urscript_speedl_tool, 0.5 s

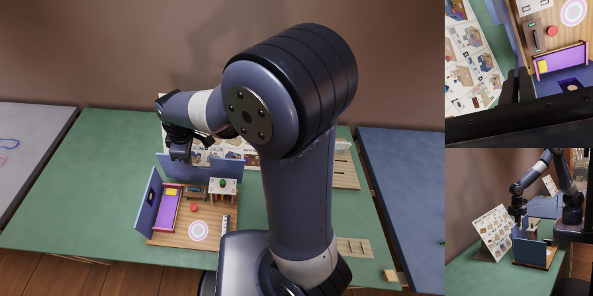R -111 570 353, 1 100 0, -9 0 -100, 6. Base. Head 5 55. Camera 787, 0 82 57, 100 0 0

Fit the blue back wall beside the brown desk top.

speedl(in_tool([-0.032, 0.013, 0.052, 0.00, 0.00, 0.00]), a=5)
rq_move(255)
set_base([0.000, 0.000, 0.000])
set_head([0.00, 0.00])
